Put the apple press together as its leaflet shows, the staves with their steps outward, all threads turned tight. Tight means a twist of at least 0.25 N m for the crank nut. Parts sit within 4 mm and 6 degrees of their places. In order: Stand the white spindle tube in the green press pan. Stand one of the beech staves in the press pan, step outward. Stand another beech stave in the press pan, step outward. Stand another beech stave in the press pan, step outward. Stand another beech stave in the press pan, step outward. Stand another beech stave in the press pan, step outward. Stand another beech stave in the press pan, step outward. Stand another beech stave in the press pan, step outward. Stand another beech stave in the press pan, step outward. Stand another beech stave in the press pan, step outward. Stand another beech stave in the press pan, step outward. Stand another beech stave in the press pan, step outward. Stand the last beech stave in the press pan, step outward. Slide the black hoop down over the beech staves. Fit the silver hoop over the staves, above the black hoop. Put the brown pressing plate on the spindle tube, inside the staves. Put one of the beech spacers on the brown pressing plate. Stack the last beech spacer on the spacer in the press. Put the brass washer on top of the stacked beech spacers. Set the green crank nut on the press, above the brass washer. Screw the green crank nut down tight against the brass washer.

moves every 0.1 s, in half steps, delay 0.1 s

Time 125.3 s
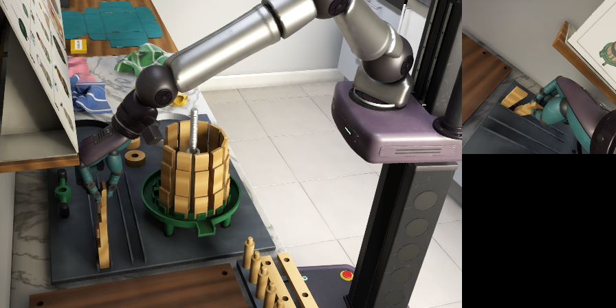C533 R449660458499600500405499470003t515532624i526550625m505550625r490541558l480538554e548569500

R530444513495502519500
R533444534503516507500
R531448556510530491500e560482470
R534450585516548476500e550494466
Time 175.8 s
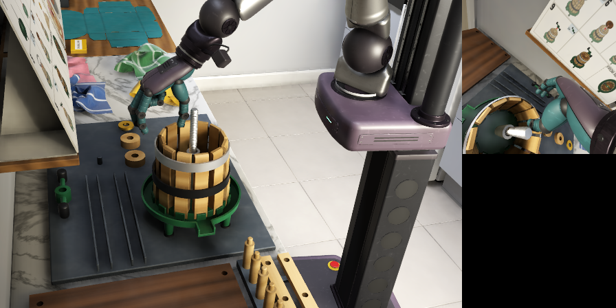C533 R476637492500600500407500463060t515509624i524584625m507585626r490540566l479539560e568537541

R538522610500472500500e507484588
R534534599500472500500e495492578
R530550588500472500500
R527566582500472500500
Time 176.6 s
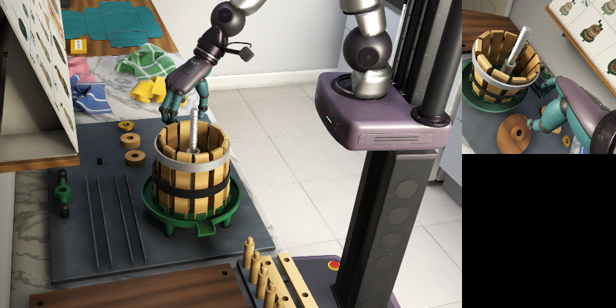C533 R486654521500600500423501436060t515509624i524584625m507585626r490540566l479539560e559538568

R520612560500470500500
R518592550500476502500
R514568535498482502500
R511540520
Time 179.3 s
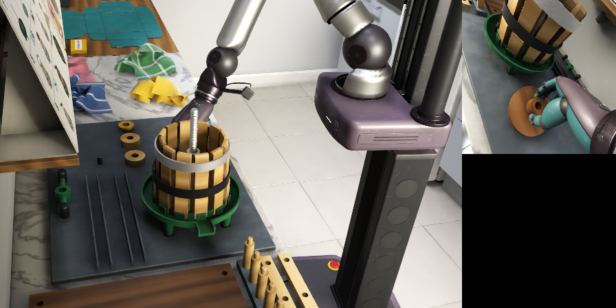C533 R490685534500600500439500421033t515520625i524569626m507569625r490540566l479539559e537563600

Rt502530491i498487496m499486495l501500497
Rt502528491r500500497
Rt502528491i498486496m500485494r500500497l501501498
Rl501499498
hold
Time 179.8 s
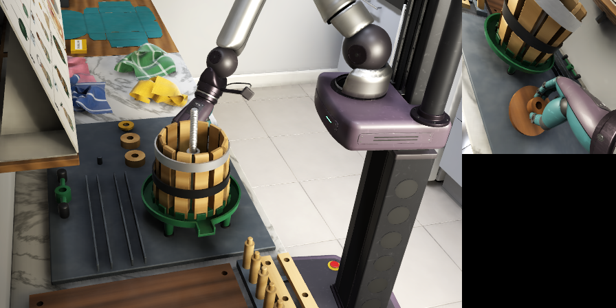C533 R490685534500600500439500421030t515523624i523568625m506568625r490540562l479540556e537563600

hold
hold
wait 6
R502488500
R502478500
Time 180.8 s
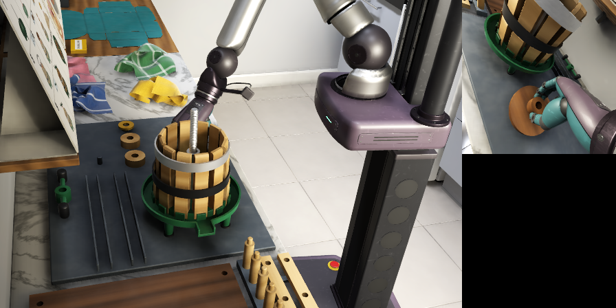C533 R490685534500600500439500421030t515523624i523568625m507568625r490540561l480539555e537563600

R502460500
R504444501
R509422495
R516404490
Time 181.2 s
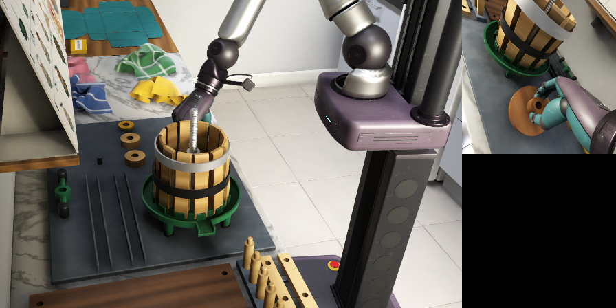C533 R490676534500600500439500421030t515523624i523568625m507568625r490540561l480539555e543555596

R525380486e605406420
R529362483e630404404
R534350479
R534346477
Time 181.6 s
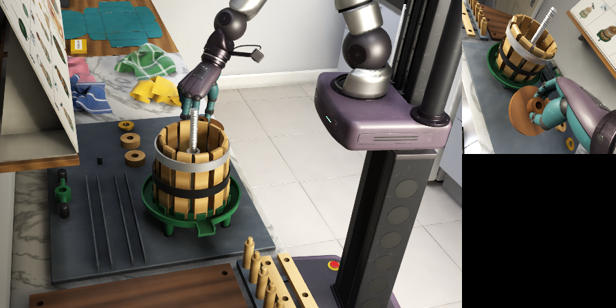C533 R494657532500600500439500421030t515523624i523568625m507568625r490540561l480539555e557542585

R533346475
R530350468
R518364444
R504384416
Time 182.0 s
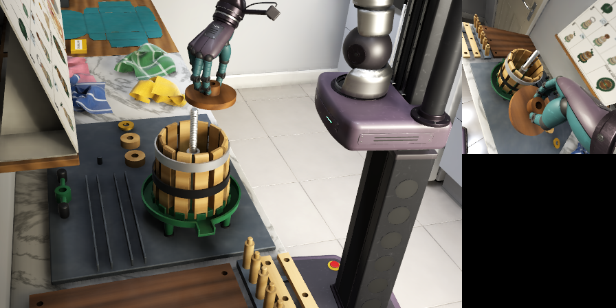C533 R499631527500600501439500421030t515523624i523568625m507568625r490540561l480539555e584532567

R485420384
R472454365
R463480360
R461492368
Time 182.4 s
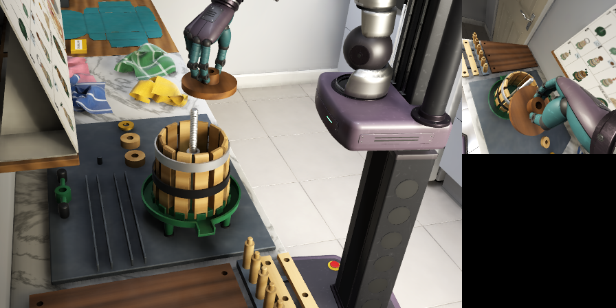C533 R496618507500600501439501420030t515523624i523568625m507568625r490540561l480539555e586532563

R469496393
R480498426
R491498460
hold
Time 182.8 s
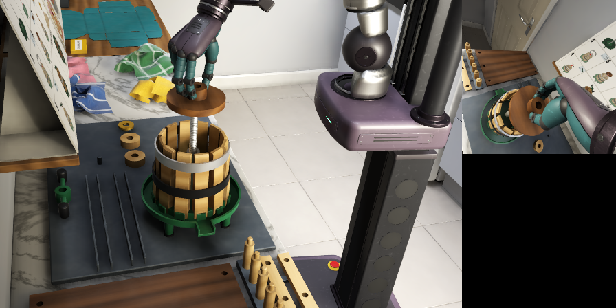C533 R491618489501600501439501420030t515523624i523568625m507568625r490540561l480539555e570534566

hold
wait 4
R503498505
hold
hold
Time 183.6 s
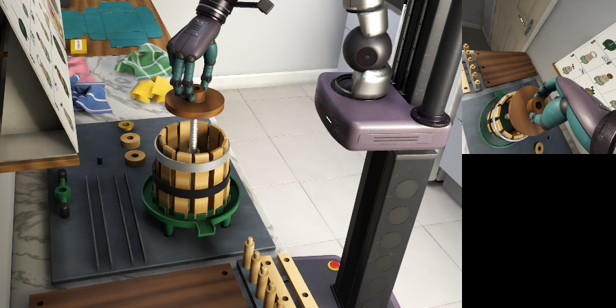C533 R491618488500600500439500421030t515523624i523568625m507568625r490540561l480539555e568535565

R501496504
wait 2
R504504503
R504512503500502502500
R504520503
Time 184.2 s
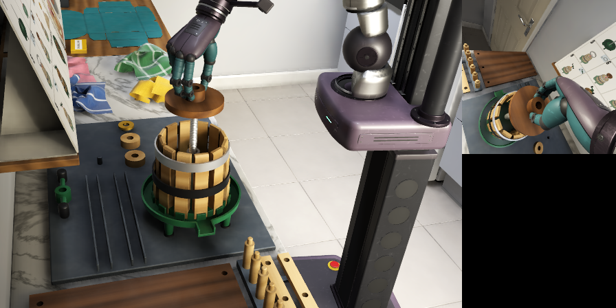C533 R491618488500600500439500421030t515523624i523568625m507568625r490540561l480539555e568535565

R504526503
R504540503
R504552503
R506562503
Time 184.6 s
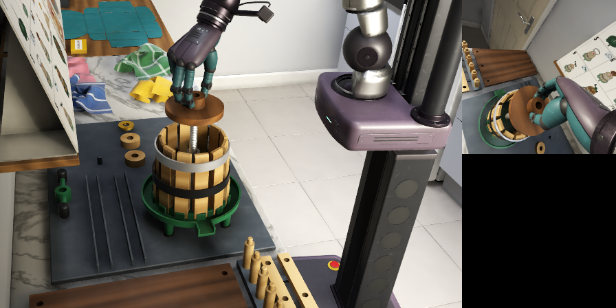C533 R491623488500600500439500421030t515523624i523568625m507568625r490540561l480539555e567535565

R504564503
R504560503
R504552503
R502548502
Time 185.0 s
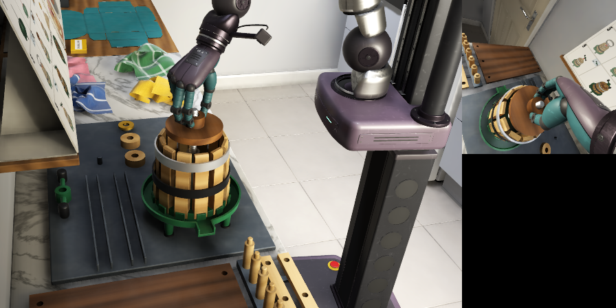C533 R491635488500600500439500421030t515523624i523568625m507568625r490540561l480539555e560538564

R502548502
R500544502
R500534502
R502518502
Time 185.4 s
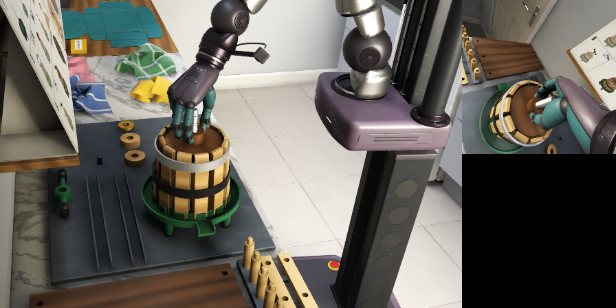C533 R491643488500600500439500421030t515523624i523568625m507568625r490540561l480539555e555539563

hold
hold
R502500502
hold
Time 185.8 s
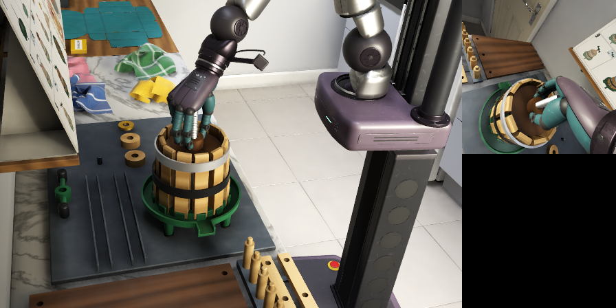C533 R491645488499600500439500421030t515523624i523568625m507568625r490540561l480539555e554540563

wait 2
R502500502500496500500t501514496i499493498m500492497
R502500502498492500500t499500500i500499500m500499500
Rt500498500i500502500m500502500
R502498502t500497500i500505500m500505500
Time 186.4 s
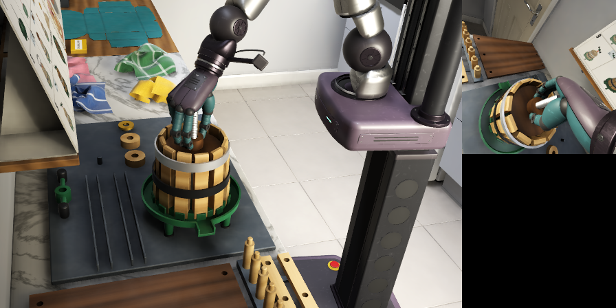C533 R491645488500600500440500420032t515521624i524568625m507568625r490540561l480539555e553540564

R502494502t500492500i500511500m500511500r500500501l500500501
R504486503t500482500i500520500m500520500r500500502l500500502
R502468502t500486500i500516500m500516500r500501503
R502448502i500509500m500509500r500501503l500500502
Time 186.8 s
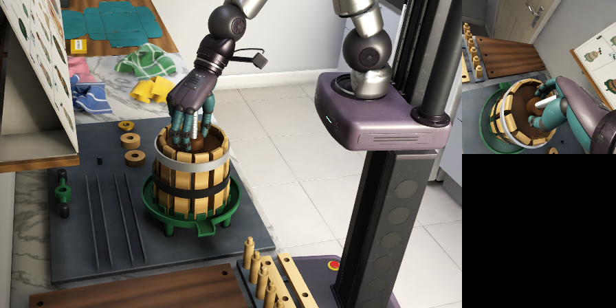C533 R491644488500600500441500419053t515512624i524580625m507581626r490540562l479538556e553540565

R502432502r500500502l500500502
R502424502r499500502
R502422502l500500501
R499428506l500500501
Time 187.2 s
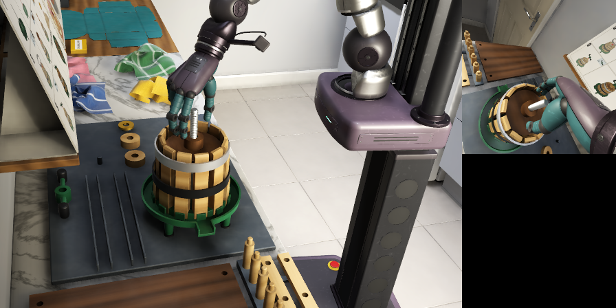C533 R491633488500600500441499419071t515504624i524589625m507590625r490541565l479538558e561537567

R486466524r500500501
R466508545l500501501
R446548570
R433568586500502500500
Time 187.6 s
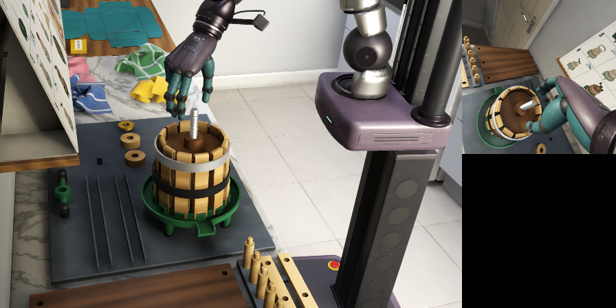C533 R489627491500600500441499419071t515504624i524589625m507590625r490541566l479539559e562537568

R427578595
R427582597
R425582597
R427582597500502500500
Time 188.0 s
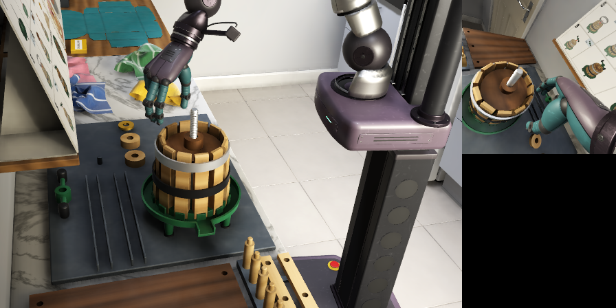C533 R474642508500600500441500419071t515504624i524589625m507590625r490541566l478539560e547546579

R425582597
R429586594
R435596584502502500500
R445608574
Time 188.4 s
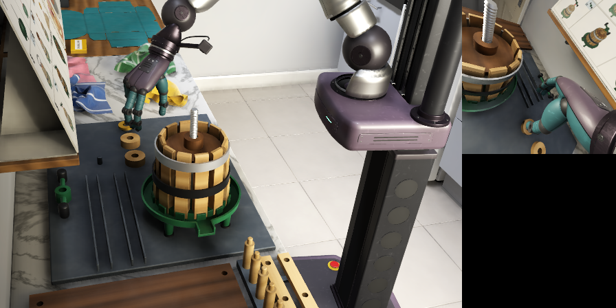C533 R463655523500600499440500420071t515504624i524589625m507590625r490541566l478539560e538555587

R460616554
R474614536
R489592518500502502500
R497564508
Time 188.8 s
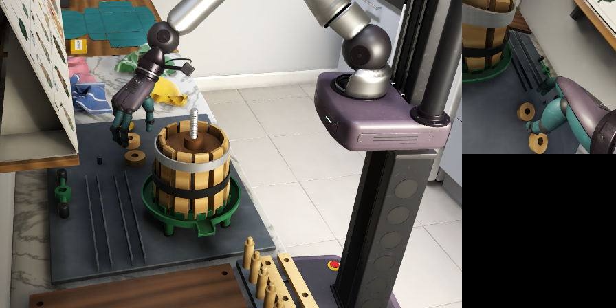C533 R454676534501600500440501420071t515504624i524589625m507590625r490541566l478539560e526571595

R500534502
hold
R502504498500500500500
hold
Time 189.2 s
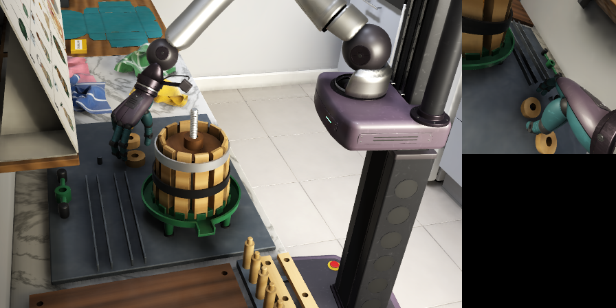C533 R454683534500600500439500421071t515504624i524589625m507590625r490541566l478539560e524574595

R502498500
hold
R502504500t500506500i500495500m500495500
R502516500
R502526500t500506500i500495500m500495500
R500532500t500505500i500495500m500495500
